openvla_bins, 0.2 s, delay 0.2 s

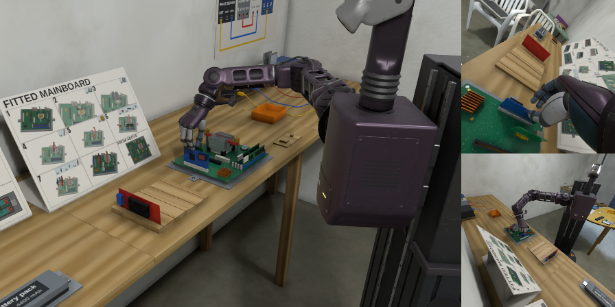R -107 -25 1326, -4 90 43, -66 30 -69, 11, tips 13 27 104, 20 52 105, 5 51 105, -9 34 53, -18 33 48. Base. Camera 651, 5 -90 -43

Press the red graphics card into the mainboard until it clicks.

113 140 95 131 124 125 35 128 128 128 128 128 128 128 128 128 128 128 128 128 128 128 128 128 128
